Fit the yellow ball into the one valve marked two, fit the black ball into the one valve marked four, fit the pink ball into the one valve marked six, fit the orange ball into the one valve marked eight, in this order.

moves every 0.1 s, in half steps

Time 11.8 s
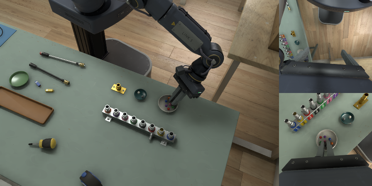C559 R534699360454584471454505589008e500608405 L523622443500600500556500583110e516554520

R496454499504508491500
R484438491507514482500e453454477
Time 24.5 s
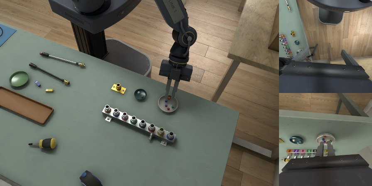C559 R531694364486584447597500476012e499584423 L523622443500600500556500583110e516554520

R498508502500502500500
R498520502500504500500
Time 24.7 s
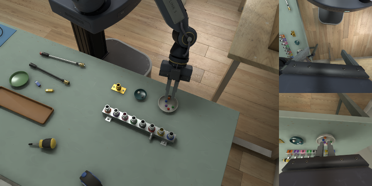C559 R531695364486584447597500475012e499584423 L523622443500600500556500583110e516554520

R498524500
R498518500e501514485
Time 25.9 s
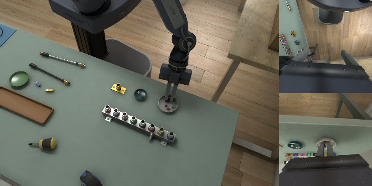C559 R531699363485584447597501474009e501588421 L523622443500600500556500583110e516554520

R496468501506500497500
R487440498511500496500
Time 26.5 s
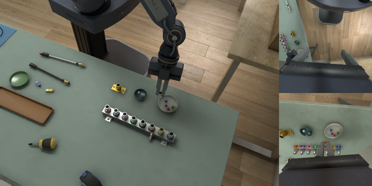C559 R519685360489592462596500473009e480575414 L523622443500600500556500583110e516554520

R393492474525500493500
R393498476525500493500
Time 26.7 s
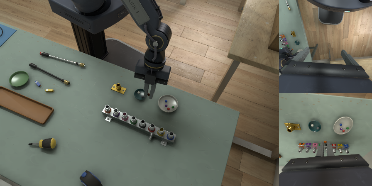C559 R508684357492595470596500473009e470572409 L523622443500600500556500583110e516554520

R391500476527502493500
R391500476527502491500
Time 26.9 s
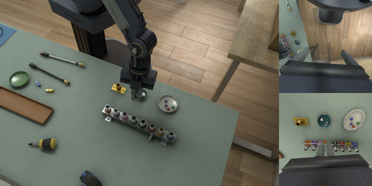C559 R497684355494598480596500473009e460572406 L523622443500600500556500583110e516554520

R393502476527502491500
R398504477525500493500
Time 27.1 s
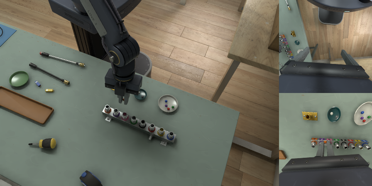C559 R486684352497599489596500472009e451572403 L523622443500600500556500583110e516554520

R419508483519500494500
R445510488513500495500
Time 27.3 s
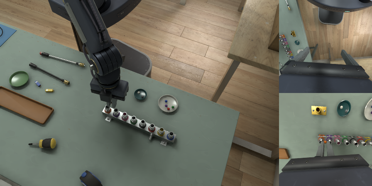C559 R477685349499600496596500472009e446574401 L523622443500600500556500583110e516554520

R473508495508500498500
R490502500
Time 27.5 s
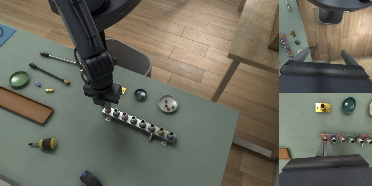C559 R473687348500600500596500472009e444575399 L523622443500600500556500583110e516554521

hold
hold
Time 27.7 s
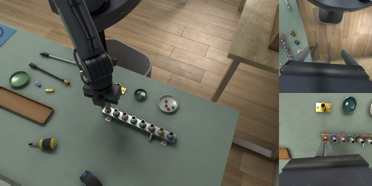C559 R473687348500600500596500472009e444575399 L523622443500600500556500583110e516554520

R498506502
R498512502
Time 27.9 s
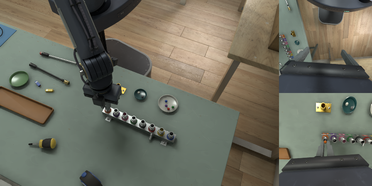C559 R473687348500600500596500472009e444576399 L523622443500600500556500583110e516554520

R498514502
R500508502500500500503
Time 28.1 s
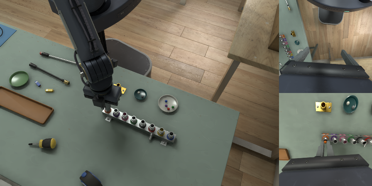C559 R473689348500600500596500472009e444576398 L523622443500600500556500583110e516554520

hold
hold
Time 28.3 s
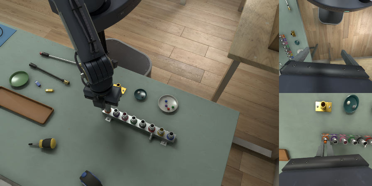C559 R473689348500600500596500472009e445577398 L523622443500600500556500583110e516554520

hold
hold
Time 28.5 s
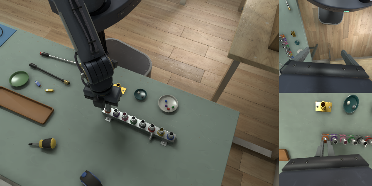C559 R473689348500600500596500472012e445577398 L523622443500600500556500583110e516554520

hold
hold
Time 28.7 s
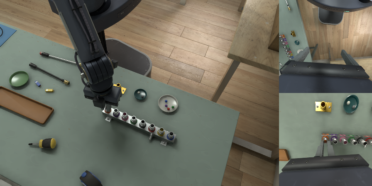C559 R473689348500600500596500472012e445577398 L523622443500600500556500583110e516554520

R499478504
R499456506500500500540
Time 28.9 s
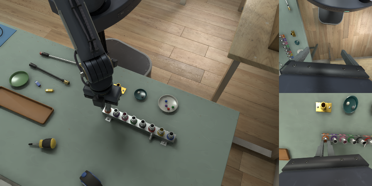C559 R473687349500600500596500472012e444576399 L523622443500600500556500583110e516554520

R496434519500500500540
R490426532500500500540
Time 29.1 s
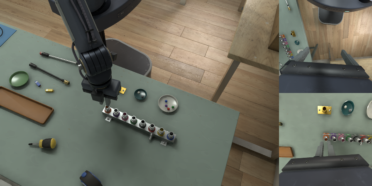C559 R472680351500600500596500472020e443573402 L523622443500600500556500583110e516554520

R486430545500500500540
R487440549500500500532
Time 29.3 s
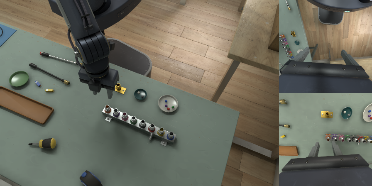C559 R471673355500600500596500472049e440568408 L523622443500600500556500583110e516554520

R488456543
R492470530
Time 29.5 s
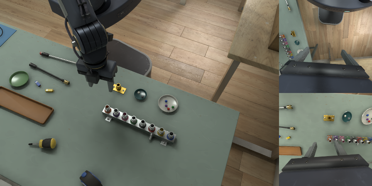C559 R470669359500600500596500472060e438564412 L523622443500600500556500583110e516554520

R495484517
R498494509
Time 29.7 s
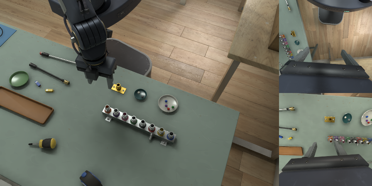C559 R470668360500600500596500472060e437563414 L523622443500600500556500583110e516554520

hold
hold
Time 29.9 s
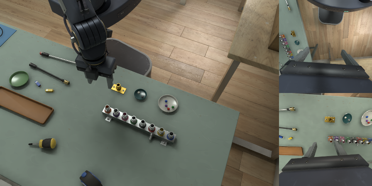C559 R469668360500600500596500472060e437563414 L523622443500600500556500583110e516554520

hold
R500498502
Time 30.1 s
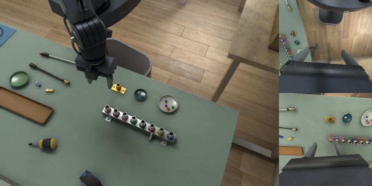C559 R469668360500600500596500472060e437563414 L523622443500600500556500583110e516554520

hold
hold
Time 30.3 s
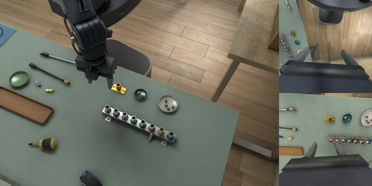C559 R470668360500600500596500472060e437563414 L523622443500600500556500583110e516554520

done
